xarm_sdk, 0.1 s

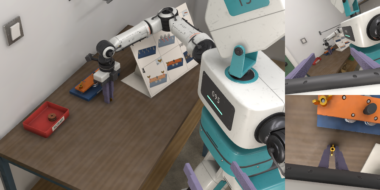R 365 -506 13, 0 0 -100, -80 -60 0, 16. L 288 242 339, -8 -99 -7, -97 9 -23, 128. Base. Camera 701 837 1157, -27 -73 -63, -94 34 0
right.set_servo_cartesian([365.4, -506.1, 12.9, 179.9, 0.1, -53.2])
right.set_gripper_position(105)
left.set_servo_cartesian([287.5, 242.4, 339.2, -106.9, -76.3, -167.9])
left.set_gripper_position(850)
base.move(0.0, 0.0, 0.0)

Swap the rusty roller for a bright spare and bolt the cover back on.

right.set_servo_cartesian([365.3, -506.1, 24.9, 179.9, 0.1, -53.3])
right.set_gripper_position(1)
left.set_servo_cartesian([287.5, 242.4, 339.3, -107.1, -76.3, -167.9])
